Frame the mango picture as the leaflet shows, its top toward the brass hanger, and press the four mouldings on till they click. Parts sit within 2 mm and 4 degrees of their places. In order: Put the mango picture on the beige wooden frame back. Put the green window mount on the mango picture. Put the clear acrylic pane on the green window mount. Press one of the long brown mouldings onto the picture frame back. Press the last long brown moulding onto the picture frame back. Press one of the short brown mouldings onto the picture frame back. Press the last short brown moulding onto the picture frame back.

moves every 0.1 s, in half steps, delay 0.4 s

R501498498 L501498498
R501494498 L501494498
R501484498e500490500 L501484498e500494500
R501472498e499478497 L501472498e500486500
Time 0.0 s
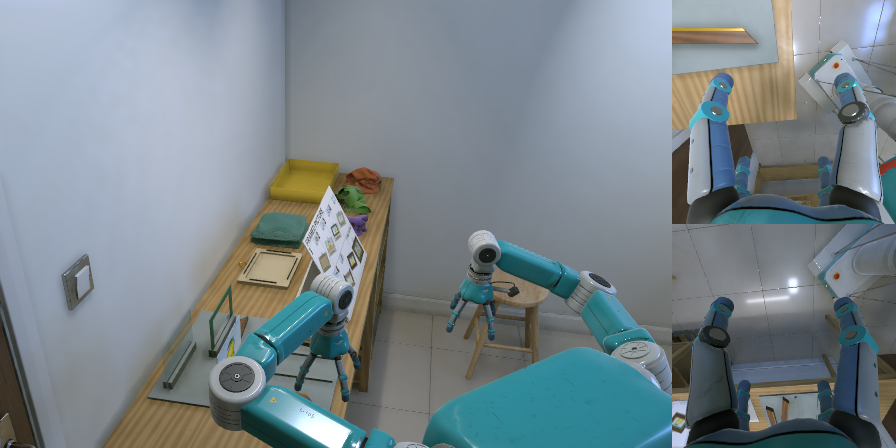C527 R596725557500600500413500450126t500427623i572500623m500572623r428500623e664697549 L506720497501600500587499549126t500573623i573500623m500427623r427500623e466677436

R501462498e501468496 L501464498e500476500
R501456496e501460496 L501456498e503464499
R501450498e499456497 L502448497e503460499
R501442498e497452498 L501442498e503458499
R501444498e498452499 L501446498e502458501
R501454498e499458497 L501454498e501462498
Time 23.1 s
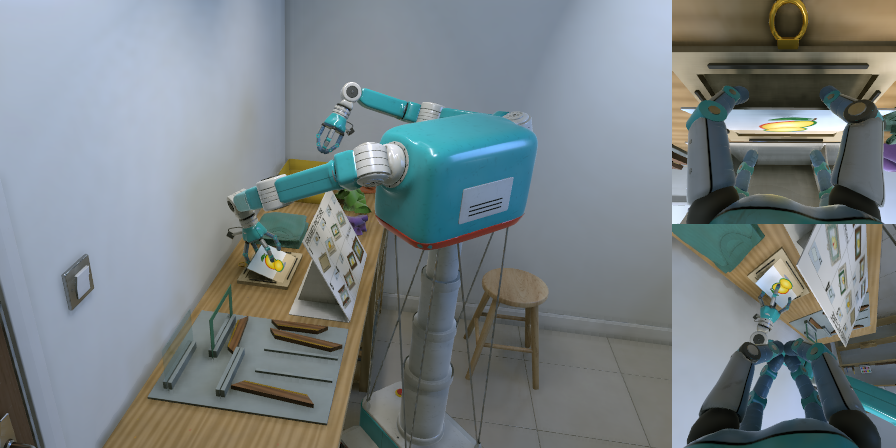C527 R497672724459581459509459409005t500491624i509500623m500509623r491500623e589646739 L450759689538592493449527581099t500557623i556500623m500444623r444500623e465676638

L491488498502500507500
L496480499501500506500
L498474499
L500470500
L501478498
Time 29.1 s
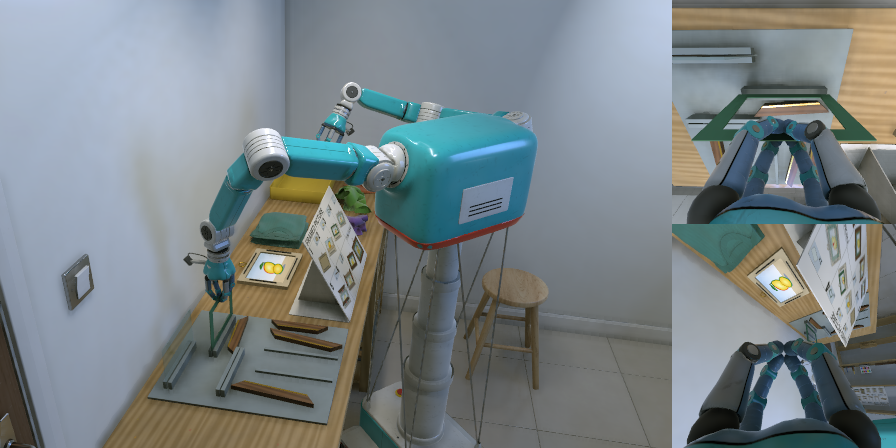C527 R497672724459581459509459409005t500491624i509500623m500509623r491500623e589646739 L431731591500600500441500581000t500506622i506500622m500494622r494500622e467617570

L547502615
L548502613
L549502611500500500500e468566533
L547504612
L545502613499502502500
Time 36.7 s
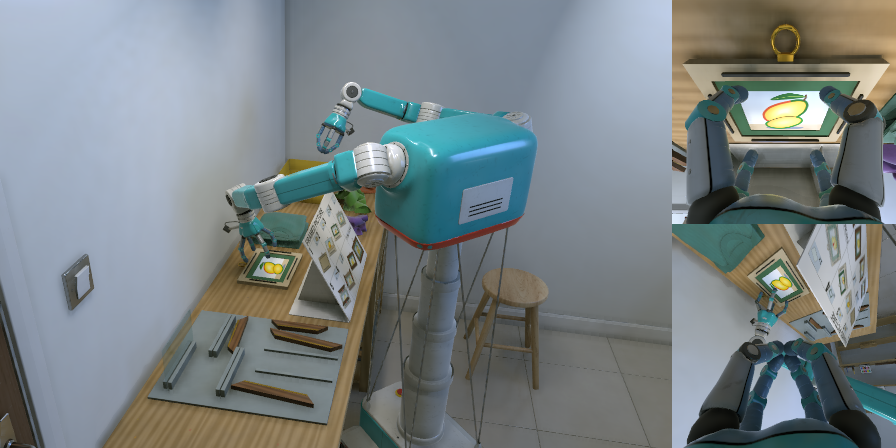C527 R497672724459581459509459409005t500491624i509500623m500509623r491500623e589646739 L446753689533594494447523582099t500556623i557500623m500444623r444500623e463674634

L486478385490464510500i496500500m500504500r505500500
L484478381490462510500r505500500
L484478381493462510500t500494500i495500500m500504500r505500500
L483476382493462510500t500496500i495500500m500505500r505500500
L483476382493462510500t500493500i495500500m500505500r505500500
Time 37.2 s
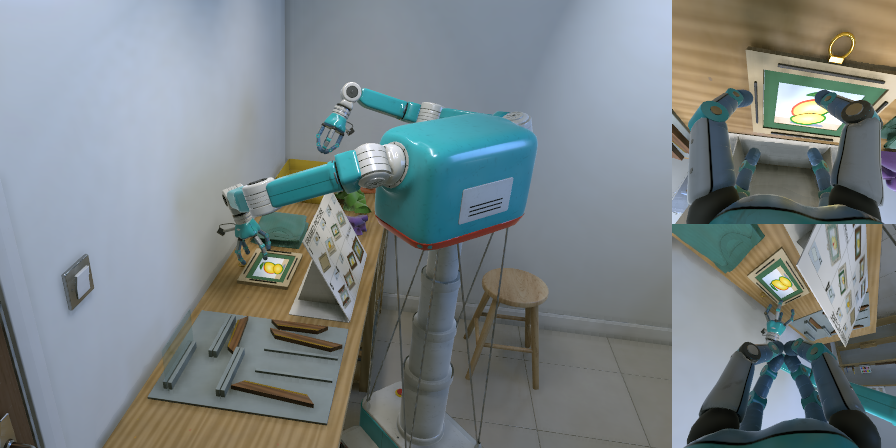C527 R497672724459581459509459409005t500491624i509500623m500509623r491500623e589646739 L443748670528596495430524567089t500551623i551500623m500449623r449500623e455667608

L479476385493462510500t500492500i495500500m500505500r505500500
L474476384493462510500i495500500m500505500r505500500
L471478384494462508500i495500500m500505500r505500500
L469478385496462509500t500495500i495500500m500509500r505500500
L465476387496462509500t500495500i495500500m500505500r505500500
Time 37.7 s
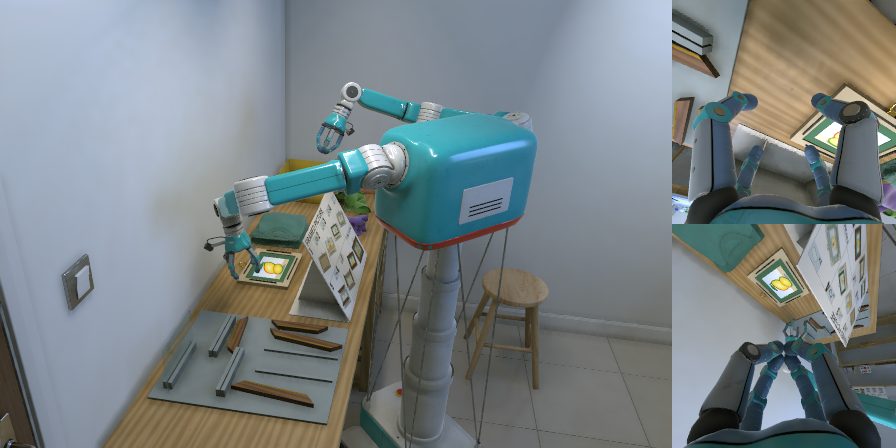C527 R497672724459581459509459409005t500491624i509500623m500509623r491500623e589646739 L438743638520598497409520535076t500545623i544500623m500456623r456500623e457651583

L462476387496460509500t500494500i491500500m500508500r509500500
L458476389496460509500t500494500i495500500r505500500
L455478389496462509500t500494500i492500500m500506500r508500500
L454478391498462509500t500494500m500506500
L454478391498462509500t500494500i495500500m500506500r506500500
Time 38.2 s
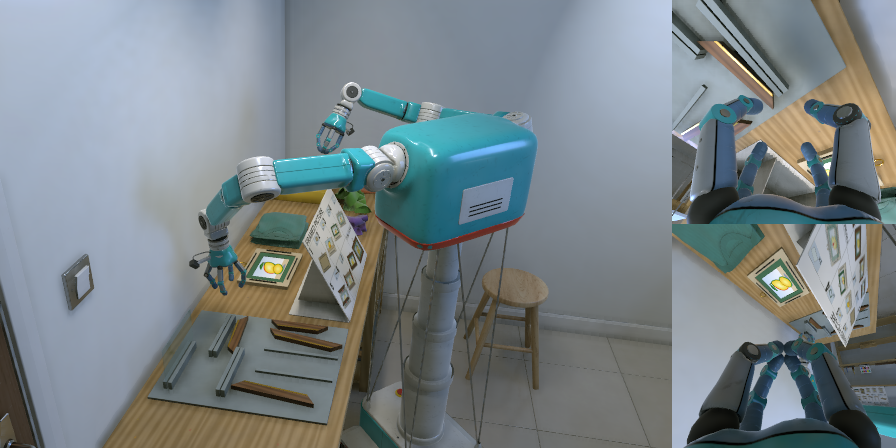C527 R497672724459581459509459409005t500491624i509500623m500509623r491500623e589646739 L429738607513599498401513499059t500536623i537500623m500464623r463500623e462634571

L454476394498462509500t500494500i495500500m500506500r506500500
L457478401500464507500t500494500i495500500m500506500r506500500
L462484414500470507500t500494500i495500500m500506500r506500500
L470490430501476506500t500495500i495500500m500506500r506500500
L482500454501484506500i494500500
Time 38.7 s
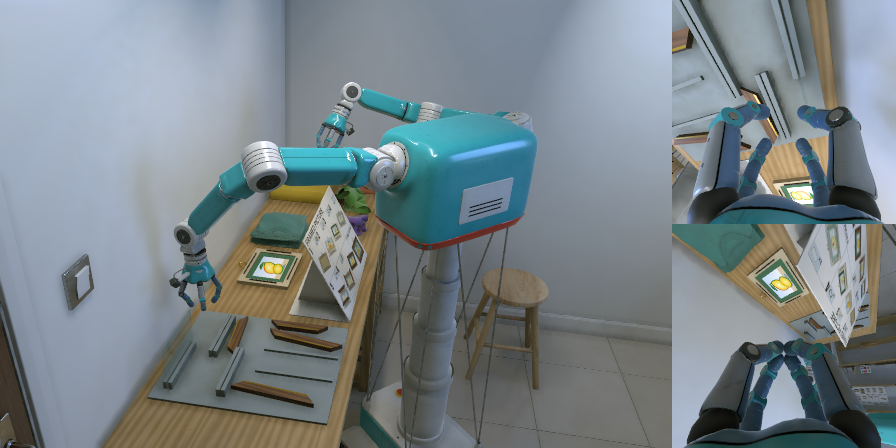C527 R497672724459581459509459409005t500491624i509500623m500509623r491500623e589646739 L415732575505600499409504459039t500526623i528500623m500473623r473500623e464628568

L490506473500490503500t500493497i490500496m500510496r510500496
L497506488t500499500i497500500m500501500r501500500
Lt500501500
L500498500
hold
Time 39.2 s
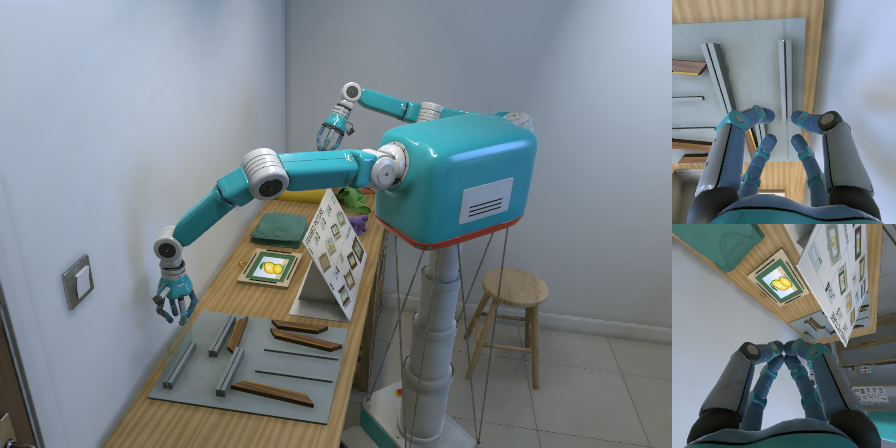C527 R497672724459581459509459409005t500491624i509500623m500509623r491500623e589646739 L407732559500600500419500442024t500518623i520500623m500481623r481500623e464633566

hold
L500512497499498502500
L500528497t500496500i495500500m500505500r505500500
L500532497t500495500m500506500r506500500
L498528499t500495500i494500500
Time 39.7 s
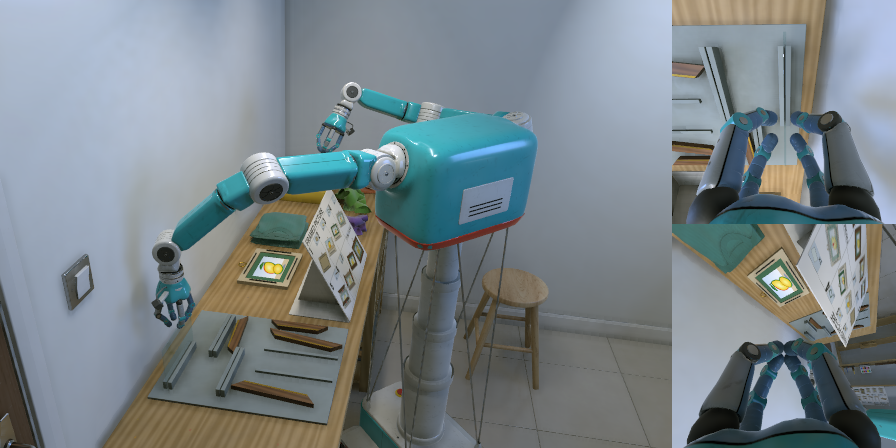C527 R497672724459581459509459409005t500491624i509500623m500509623r491500623e589646739 L407732558500600500419500442025t500519623i519500623m500481623r481500623e464634566

L501520498t500495500i494500499m500506499r506500499
L501514498t500495500i494500499m500506499r506500499
Lt500495500i494500500m500506500r506500500
Lt500495500i495500500m500505500r505500500
Li501500500m500500499r499500500
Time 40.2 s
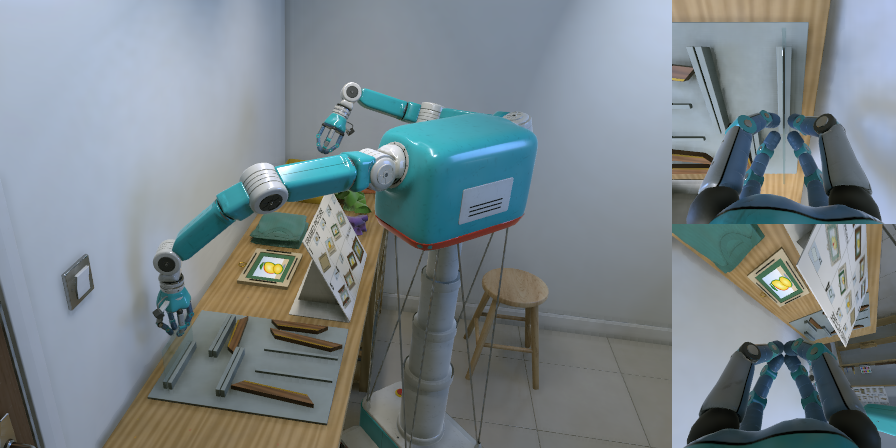C527 R497672724459581459509459409005t500491624i509500623m500509623r491500623e589646739 L407740558500600500419500441014t500514623i513500623m500486623r486500623e464642566

Lt500488492i482500488m500518488r518500488
Lt500477482i467500471m500533471r533500471
Lt500471472i460500457m500540457r540500457
Lt500472475i462500460m500538460r538500460
Lt500473476
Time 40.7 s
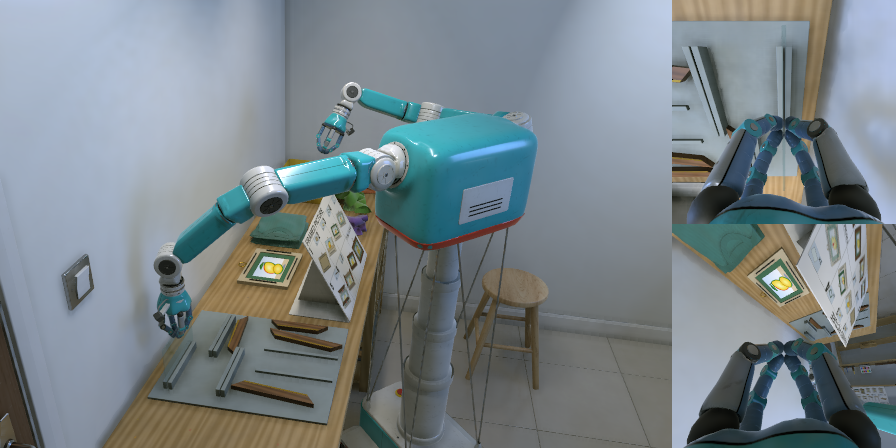C527 R497672724459581459509459409005t500491624i509500623m500509623r491500623e589646739 L407741558500600500419500441003t500508623i508500622m500492622r492500622e464643566

hold
Li462500459
hold
L498496499
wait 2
L500496500
hold
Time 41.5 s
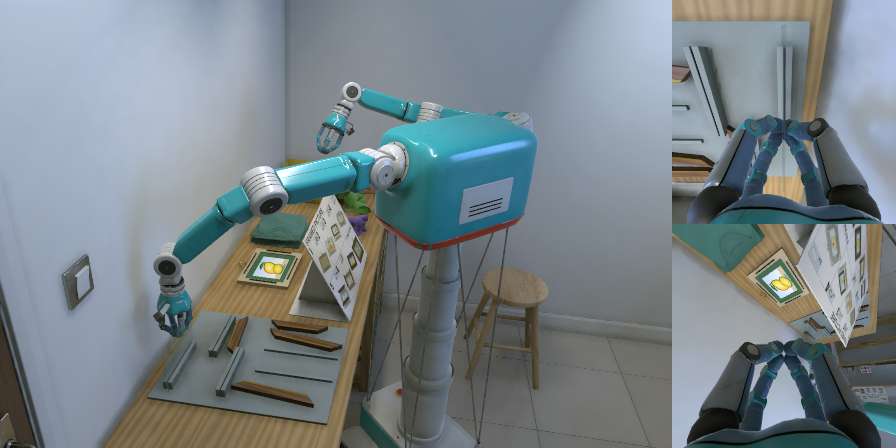C527 R497672724459581459509459409005t500491624i509500623m500509623r491500623e589646739 L407741558500600500419500441001t500507621i508500622m500492622r492500622e464643566

L500486500
L500470500
L502446507
L510424517
L521428543
L540458577
L553486599498500499500
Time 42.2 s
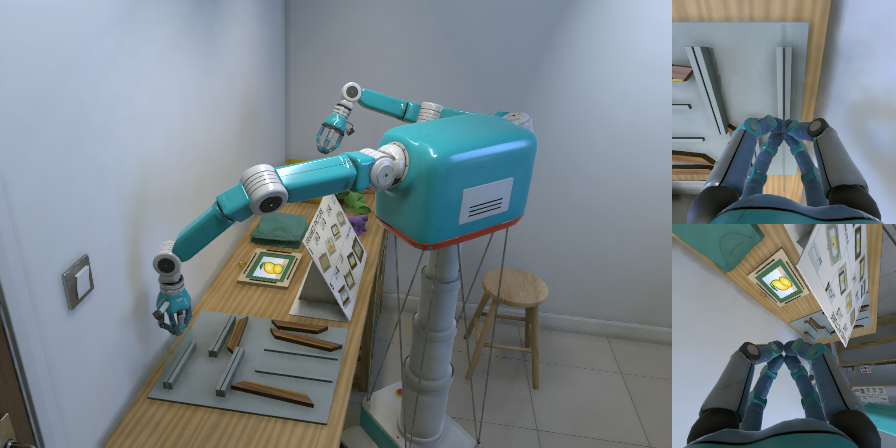C527 R497672724459581459509459409005t500491624i509500623m500509623r491500623e589646739 L407735559500600500419500441001t500507621i508500622m500492622r492500622e464637566

L556498606
L555500608
L555502608500500500500t500474478i463499460r538499460
L555500608
L555502608500500500500
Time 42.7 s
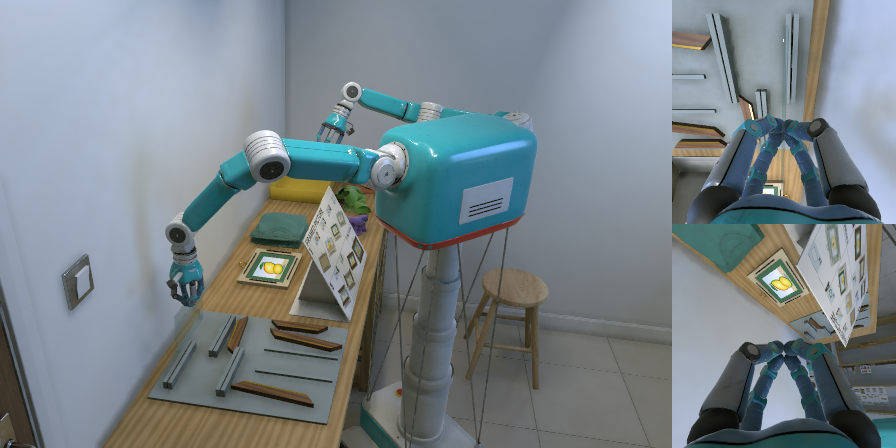C527 R497672724459581459509459409005t500491624i509500623m500509623r491500623e589646739 L416726576500600499419499441001t500506621i507500622m500492622r493500622e466619570

L553502607
L553502607500500500500
L555500608
L555500608i463499460r538499460e477568518
L555502608i463499460r538499460
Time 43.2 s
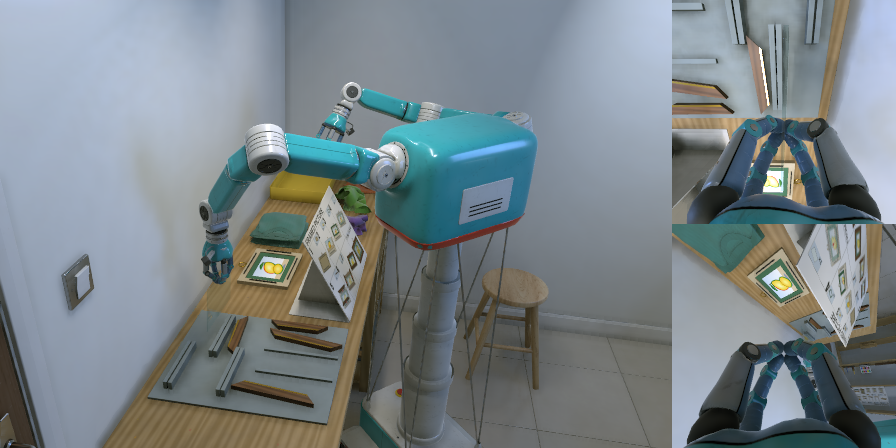C527 R497672724459581459509459409005t500491624i509500623m500509623r491500623e589646739 L431727606500600498419499442001t500506621i507500622m500492622r493500622e465621571

L555502608i463499460r538499460
L556502606500500500500i463499460r538499460
L555500608i463499460r538499460
L556500609i463499460r538499460
L556500609500502500500i463499460r538499460
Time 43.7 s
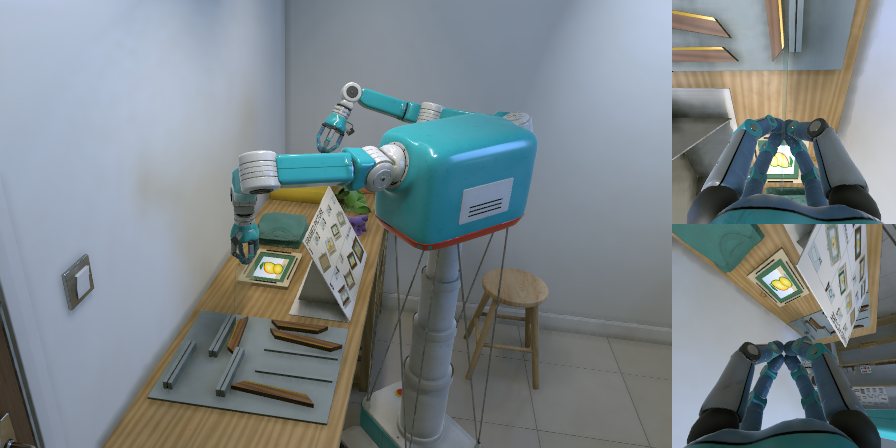C527 R497672724459581459509459409005t500491624i509500623m500509623r491500623e589646739 L445728635500600498419499442001t500506621i507500622m500492622r493500622e459641576

L554500605i463499460r538499460
L552502601i463499460r538499460
L548506590500500500500i463499459r538499459
L540514574t500475478i463498459r538498459
L527518550i463498459r538498459
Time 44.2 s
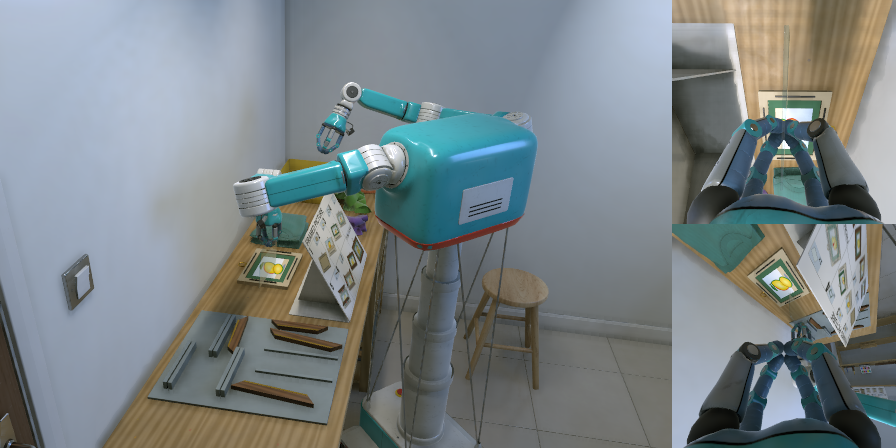C527 R497672724459581459509459409005t500491624i509500623m500509623r491500623e589646739 L462729668500600497418498443001t500506621i507500622m500492622r493500622e455662598

L514520525i463498459r538498459
L507516508i463498459r538498459
Li463498459m500538459r538498459
L501500498i463498459r538498459
Li463498459r538498459
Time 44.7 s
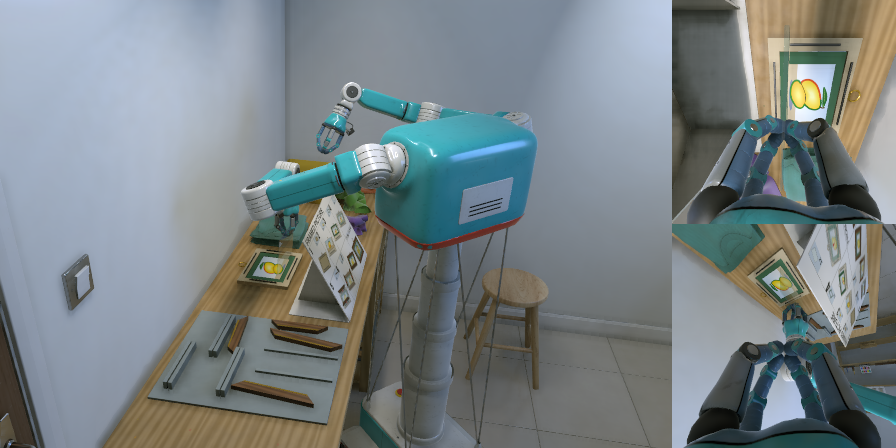C527 R497672724459581459509459409005t500491624i509500623m500509623r491500623e589646739 L470733685500600496418498443001t500506621i507500622m500492622r493500622e458672616

Li463498459r538498459
Li463498459r538498459
Li463498459r538498459
Lt500475479i463498459r538498459
Li463498459r538498459
Li463498459r538498459
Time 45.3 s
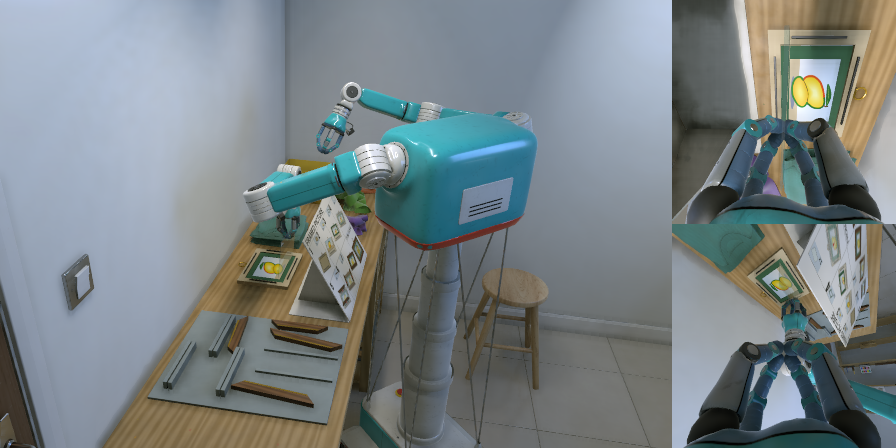C527 R497672724459581459509459409005t500491624i509500623m500509623r491500623e589646739 L471735685500600497418498443001t500506621i507500622m500492622r493500622e458673616

Li463498459r538498459
Li463498459r538498459
Li463498459r538498459
Li463498459r538498459
Li463498459r538498459
Li463498459r538498459
L503496500i463498459r538498459
L506498499499496494500i463498459r538498458
L506500499500494490500i463498459r538498458
L504504498502496491500i463498459r538498458
L503506500i463498459r538498459
L503508500t500476480i463498459r538498459
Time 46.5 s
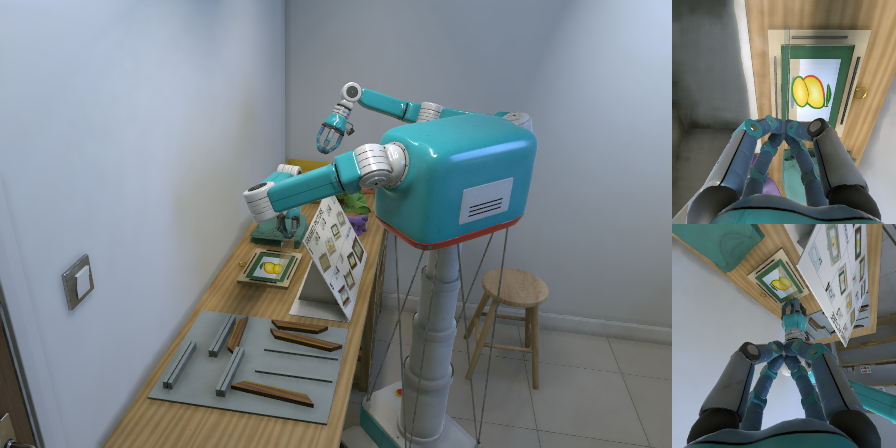C527 R497672724459581459509459409005t500491624i509500623m500509623r491500623e589646739 L471735686502600496418499442001t500506621i507500622m500492622r493500622e458673616

L501508498i463498459r538498459
L501504498i463498459r538498458
L502498501i463498459r538498458
L497498498502500497500i463498459r538498458
L489500494504500491500i463498459r538498458
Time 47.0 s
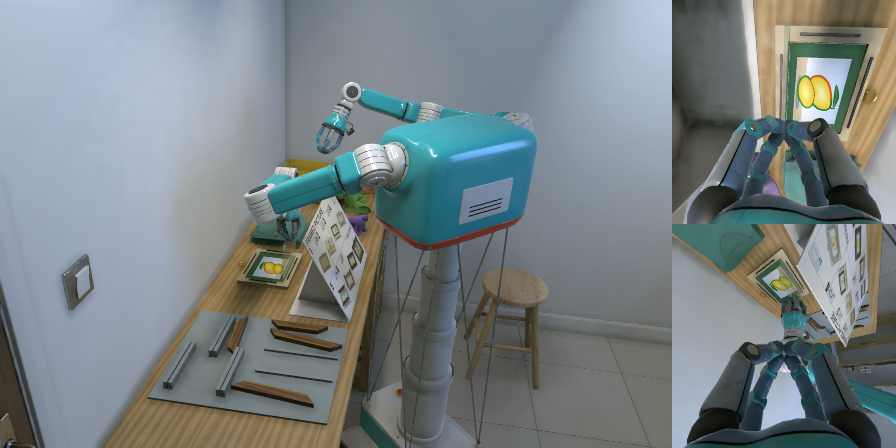C527 R497672724459581459509459409005t500491624i509500623m500509623r491500623e589646739 L472738686506600497419503441001t500506621i507500622m500492622r493500622e459674616

L475502497501498478500i463498459r538498458
L466502502495500469500i463498459r538498458
L464504505493500465500i463498459r538498458
L466506505495500466500t500481486i468498471m500532471r532498471
L479502502497500478500t500493496i487499492m500513492r513499492
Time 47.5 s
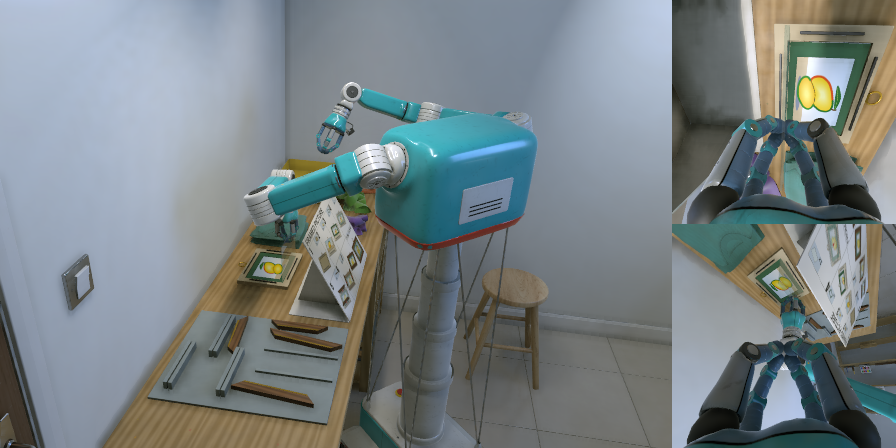C527 R497672724459581459509459409005t500491624i509500623m500509623r491500623e589646739 L469739685514599498420510440001t500506621i507500622m500492622r493500622e459675614

Lt500501500i501500500m500499500r499500500
Lt500502500i502500500m500498500r498500500
Lt500503500i503500500m500497500r496500500
L501498498t500504500i504500500m500496500r496500500
Lt500509500i509500500m500491500r491500500
